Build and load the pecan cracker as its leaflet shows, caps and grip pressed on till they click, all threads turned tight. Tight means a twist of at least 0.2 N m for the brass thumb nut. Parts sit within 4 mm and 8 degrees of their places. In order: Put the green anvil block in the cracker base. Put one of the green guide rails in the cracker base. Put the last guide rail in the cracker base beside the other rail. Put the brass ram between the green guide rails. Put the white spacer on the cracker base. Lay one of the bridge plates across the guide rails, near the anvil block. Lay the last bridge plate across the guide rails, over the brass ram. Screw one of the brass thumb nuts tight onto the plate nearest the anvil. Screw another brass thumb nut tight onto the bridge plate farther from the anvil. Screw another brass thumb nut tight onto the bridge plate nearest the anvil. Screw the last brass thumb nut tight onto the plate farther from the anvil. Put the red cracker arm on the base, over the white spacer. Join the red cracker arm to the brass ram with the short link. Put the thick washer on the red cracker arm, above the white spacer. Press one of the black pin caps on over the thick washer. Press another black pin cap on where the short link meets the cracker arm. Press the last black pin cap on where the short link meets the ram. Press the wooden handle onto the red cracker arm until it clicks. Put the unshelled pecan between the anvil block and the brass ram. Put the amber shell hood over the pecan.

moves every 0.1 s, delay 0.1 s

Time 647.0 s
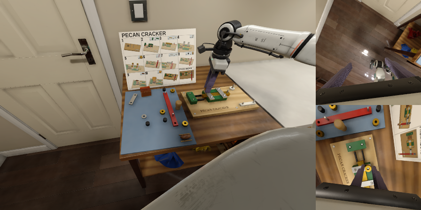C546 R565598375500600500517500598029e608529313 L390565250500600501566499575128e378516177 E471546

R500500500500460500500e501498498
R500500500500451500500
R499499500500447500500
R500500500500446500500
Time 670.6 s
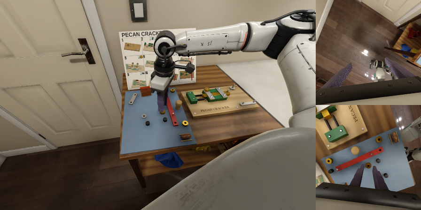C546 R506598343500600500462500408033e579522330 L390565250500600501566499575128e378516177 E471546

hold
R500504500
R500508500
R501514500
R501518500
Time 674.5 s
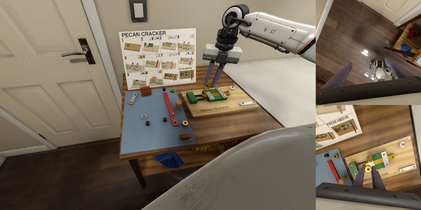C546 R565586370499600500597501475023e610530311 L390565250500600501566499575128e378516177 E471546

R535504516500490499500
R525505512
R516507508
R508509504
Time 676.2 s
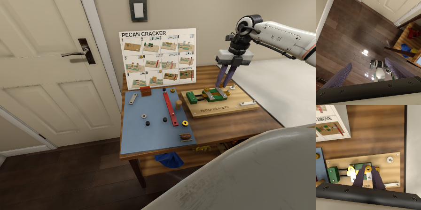C546 R582594377500600500600500492023e613533309 L390565250500600501566499575128e378516177 E471546

R500505500
R500505500
R500504500
R500502500
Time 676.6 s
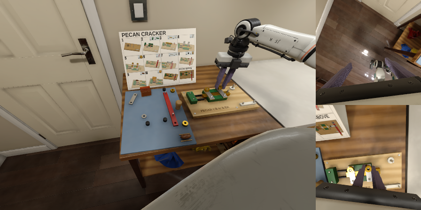C546 R582597378500600500600500492023e613533309 L390565250500600501566499575128e378516177 E471546

hold
hold
R500502500500513500500
R500502500500529500500e499498500
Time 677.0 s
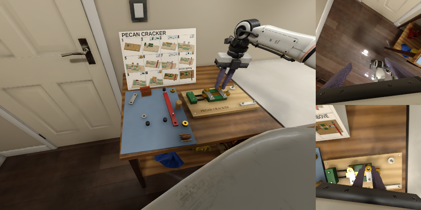C546 R582597378500600500599500489023e613533309 L390565250500600501566499575128e378516177 E471546

R500502500500541500500
R500502500500550500500
R500502500500554500500
R499502500500554501500
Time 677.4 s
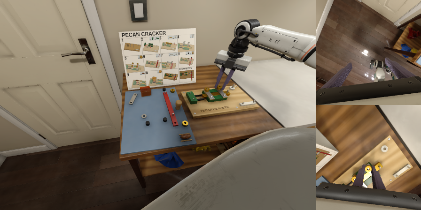C546 R582597378500600500572500430023e613533309 L390565250500600501566499575128e378516177 E471546

R499501500500554501500
R499501500500554500500e499498500
R499501501500554500500
R499501501500554501500
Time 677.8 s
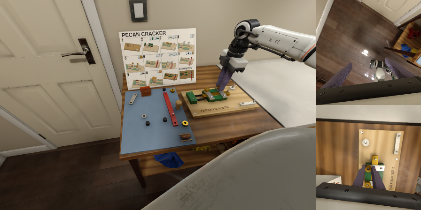C546 R582597377501600500497500400023e613533309 L390565250500600501566499575128e378516177 E471546

R499501501500554501500
R499501501500554500500
R499501501500554500500
R499501502501554500500e499498500
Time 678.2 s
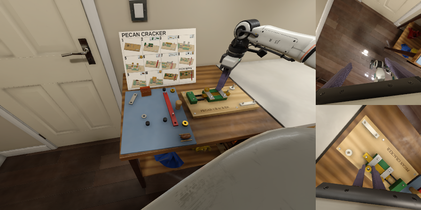C546 R582597377500600500424500435023e613533309 L390565250500600501566499575128e378516177 E471546

R499501502501555500500
R499501502501555500500
R500500502501554500500
R500500502501554500500
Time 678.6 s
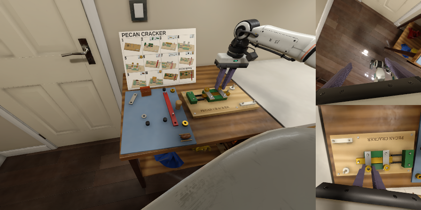C546 R582597377500600500401500512023e613533309 L390565250500600501566499575128e378516177 E471546

R500500502500554500500
R500500502500554500500e499498500
R500500502501554500500
R500500502501554499500
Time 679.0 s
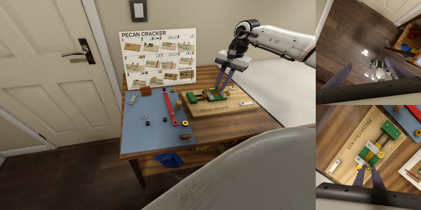C546 R582597377500600500442500581023e613533309 L390565250500600501566499575128e378516177 E471546

R501500501500554499500
R501500501500553500500
R501500501500545500500
R501500501500534500510
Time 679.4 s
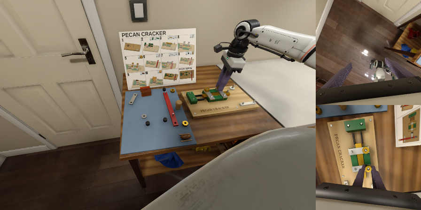C546 R582597377500600500518500598023e613533309 L390565250500600501566499575128e378516177 E471546

R500499501500519500506e499496499
hold
hold
R501500500
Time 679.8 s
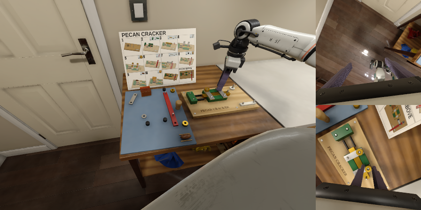C546 R582597378500600500541500591029e613532309 L390565250500600501566499575128e378516177 E471546

hold
R500500500500498500500
R500500500500487500500
R500500499500472500500
R500500500500459500500
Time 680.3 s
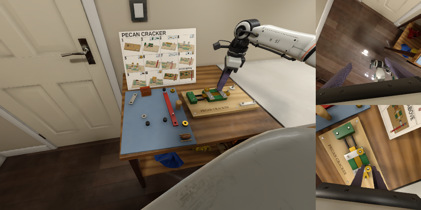C546 R582597378500600500533500594029e613532309 L390565250500600501566499575128e378516177 E471546

R500500500500451500500
R500500500500447500500
R500500500501446500500
R500500500501447500500
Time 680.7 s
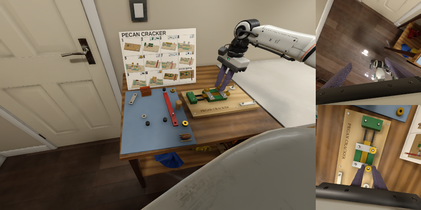C546 R582597378500600500463500593029e613533309 L390565250500600501566499575128e378516177 E471546

R500500500500447500500
R500500500500446500500e499498500
R500500500500446500500
R499500500500446500500
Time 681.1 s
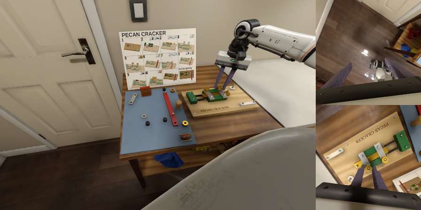C546 R582597377500600500406500535029e613533309 L390565250500600501566499575128e378516177 E471546

R500500500500446500500
R500500500500447500500
R500500500500447500500
R500500500500446500500
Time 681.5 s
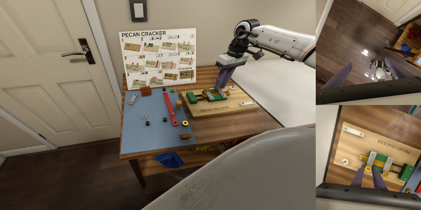C546 R582597377500600500411500455029e613533309 L390565250500600501566499575128e378516177 E471546

R500500500500446500500e500498498
R500500500500447500500
R500500500500447500500
R500501500500446500500
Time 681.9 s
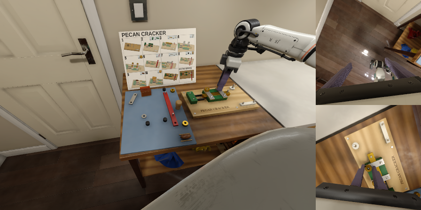C546 R582597378500600500473500404029e613533309 L390565250500600501566499575128e378516177 E471546

R500500500500446500500
R500500500500447500500
R500500500500447500500e498496501
R500500500500446500500
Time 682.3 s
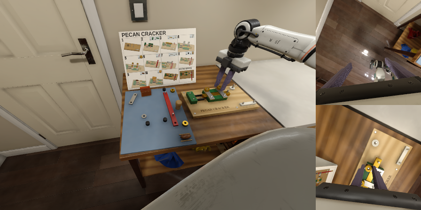C546 R582597377500600500553500415029e613533309 L390565250500600501566499575128e378516177 E471546

R500499501500448500500
R501500500500456499500
R500500500500466500500
R500501499500481500500
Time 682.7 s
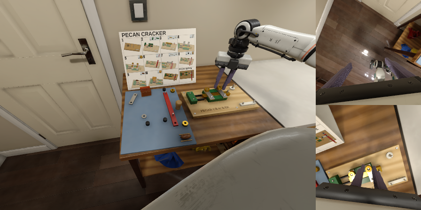C546 R582597378500600501597500475029e613532309 L390565250500600501566499575128e378516177 E471546

R500500500500494500500
hold
R500500500500500500480
R500500500
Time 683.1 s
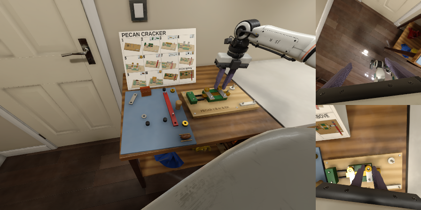C546 R582597378500600500600500493029e613533309 L390565250500600501566499575128e378516177 E471546

hold
hold
hold
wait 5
R500500500500514500500
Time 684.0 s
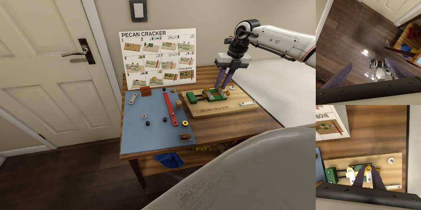C546 R582597378500600500600500492023e613533309 L390565250500600501566499575128e378516177 E471546

R500500500500529500500
R500500500500541500500
R499500500500550500500
R499500500500553500500
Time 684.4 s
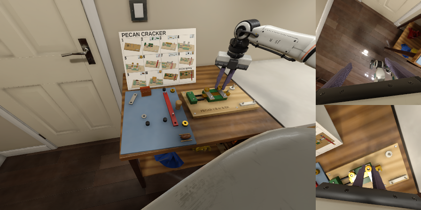C546 R582597378500600500589500455023e613533309 L390565250500600501566499575128e378516177 E471546

R499500500500553500500
R499500500500553500500
R499500500500554501500e499498500
R499500501500554501500
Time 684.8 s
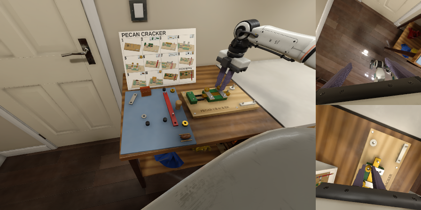C546 R582597377501600500527500404023e613533309 L390565250500600501566499575128e378516177 E471546

R499500501500554500500
R499500501500553500500
R499500501500553500500
R499500501501554500500
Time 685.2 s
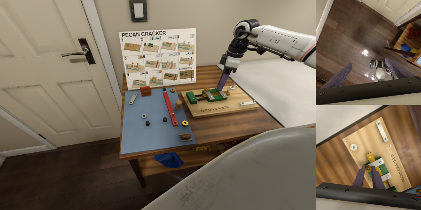C546 R582597377501600500448500415023e613533309 L390565250500600501566499575128e378516177 E471546

R499500501501554500500e500497498
R499500501501554500500
R499500502501554500500
R500500502501553500500
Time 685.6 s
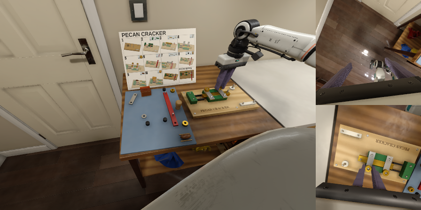C546 R582597377500600500402500482023e613532309 L390565250500600501566499575128e378516177 E471546

R500500502501553500500
R500500501501554500500
R500500501501554500500
R500500501500554500500
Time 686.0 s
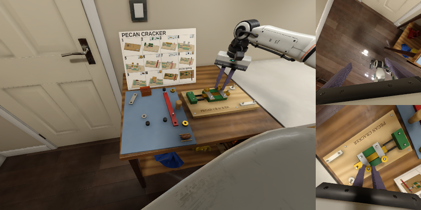C546 R582597377500600500420500560023e613533309 L390565250500600501566499575128e378516177 E471546

R500500501500554500500
R500500501500554500500e499498500
R500500501500552500500
R500500501500544500500
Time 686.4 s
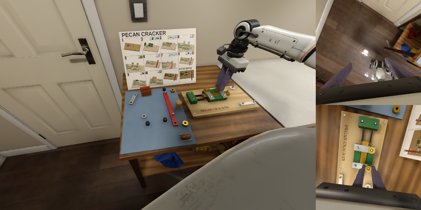C546 R582597377500600500490500600023e613533309 L390565250500600501566499575128e378516177 E471546

R500500501500534500510
R500500501500519500506
R500500500500506500500
hold
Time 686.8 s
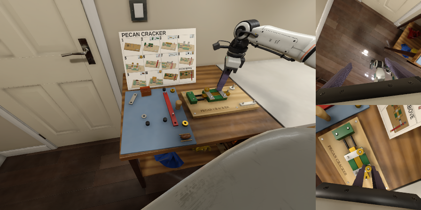C546 R582597377500600500541500591023e613533309 L390565250500600501566499575128e378516177 E471546

hold
hold
R501500500500498500500
R501500500500486500500
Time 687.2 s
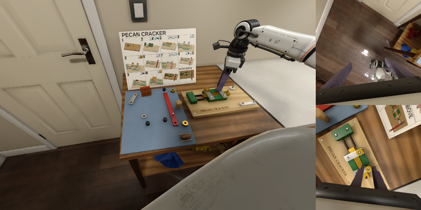C546 R582597377500600500541500591029e613533309 L390565250500600501566499575128e378516177 E471546

R500500500500472500500
R500500500500460500500
R500500500500451500500e499498500
R500500500500447500500
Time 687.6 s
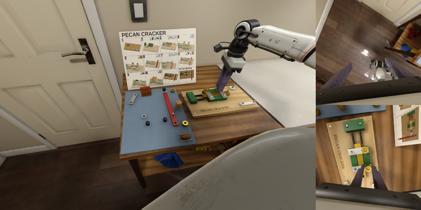C546 R582597378500600500503500600029e613533309 L390565250500600501566499575128e378516177 E471546

R500500500501446500500
R500500500501446500500
R500500500500446500500
R500500500500447500500
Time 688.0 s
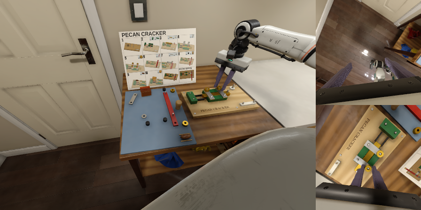C546 R582597378500600500429500570029e613533309 L390565250500600501566499575128e378516177 E471546

R500500500500447500500e499498500
R500500500500446500500
R500500501500446500500
R500501500500446500500
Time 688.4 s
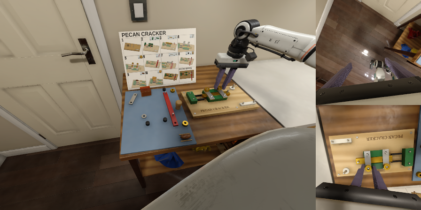C546 R582597378500600500400500495029e613533309 L390565250500600501566499575128e378516177 E471546

R500500500500447500500
R500500500500447500500
R500500500500446500500e500497498
R500500500500446500500
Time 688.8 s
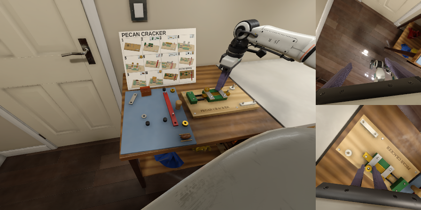C546 R582597378500600500436500423029e613533309 L390565250500600501566499575128e378516177 E471546

R500499500500446500500
R501500499500447500500
R500500500500447500500
R500500500500446500500
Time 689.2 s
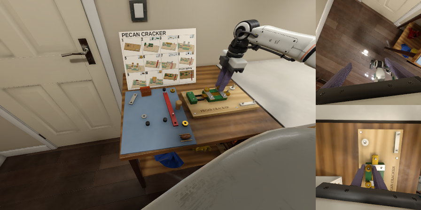C546 R582597377500600500514500401029e613533309 L390565250500600501566499575128e378516177 E471546

R500500500500446500500
R500500500500447500500
R500500500500448500500
R500500500500455500500e499497500
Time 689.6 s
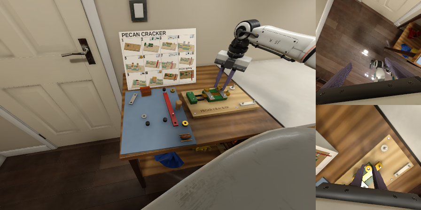C546 R582597377500600500582500443029e613533309 L390565250500600501566499575128e378516177 E471546

R500500500500466499500
R499500500500481500500
hold
hold
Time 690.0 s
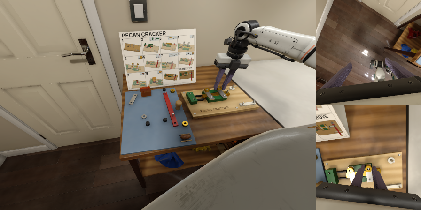C546 R582598378500600500600500492029e613533309 L390565250500600501566499575128e378516177 E471546

R501500500500501499480
hold
R500500500500500500500
hold
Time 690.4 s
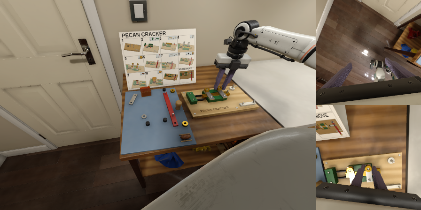C546 R582598378500600500600500492029e613533309 L390565250500600501566499575128e378516177 E471546

hold
hold
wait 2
R500500500500514500500
R500500500500529500500
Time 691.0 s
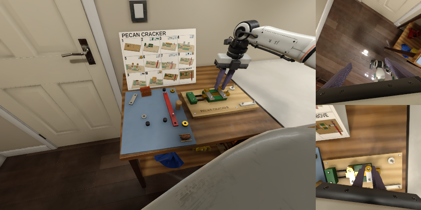C546 R582598377500600500600500492024e613533309 L390565250500600501566499575128e378516177 E471546

R500500500500541500500
R500500500500549500500
R499500500500553500500
R499500500500554500500
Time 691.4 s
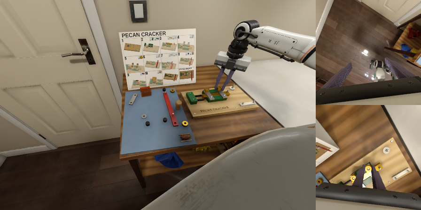C546 R582598377500600500578500438024e613533309 L390565250500600501566499575128e378516177 E471546

R499500500500553500500
R499500500500553500500
R499500501500554500500e499497499
R499500501500554500500
